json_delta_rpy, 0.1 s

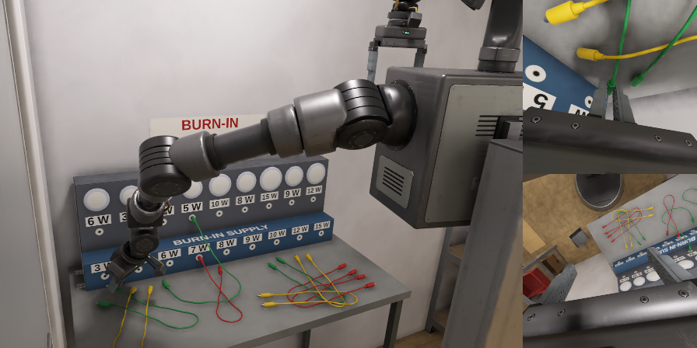R 314 49 634, 0 0 -100, 0 100 0, 110. L 423 744 42, 27 42 -86, -83 55 1, 11. Base. Camera -602 601 712, 92 -23 -32, -23 -97 5

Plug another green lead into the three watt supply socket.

{"left": {"position": {"x": 3.8, "y": 3.5, "z": 10.9}, "rotation": {"roll": 0.0, "pitch": 0.0, "yaw": -6.7}, "grip": 0.00}}
